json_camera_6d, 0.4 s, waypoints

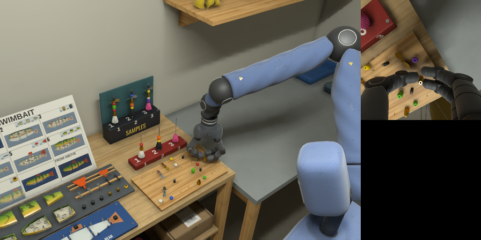R 98 150 1540, -5 80 59, 100 1 7, 4, tips 0 -15 159, 15 9 159, -15 15 160. Base. Camera 1937, 5 -81 -59
{"arm": {"position": [0.098, 0.150, 1.540], "rotation": [-0.048, -0.595, 0.802, 0.998, 0.010, 0.067], "gripper": 0.004, "thumb": [0.000, -0.015, 0.159], "index": [0.015, 0.009, 0.159], "middle": [-0.015, 0.015, 0.160]}, "base": [0.000, 0.000, 0.000]}

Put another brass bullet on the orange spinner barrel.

{"arm": {"position": [0.001, 0.052, 1.503], "rotation": [-0.048, -0.595, 0.802, 0.998, 0.009, 0.066], "gripper": 0.000, "thumb": [0.000, -0.013, 0.157], "index": [0.015, 0.009, 0.159], "middle": [-0.015, 0.010, 0.158]}, "base": [0.000, 0.000, 0.000]}
